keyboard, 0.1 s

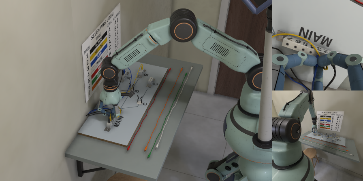R -89 1199 1381, 1 100 0, -46 0 -89, 2, tips 0 -10 133, 8 4 132, -7 6 133. Base. Camera 1254, 1 61 79, 100 -2 0

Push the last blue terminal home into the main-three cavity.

> d1 f1 s1 z5
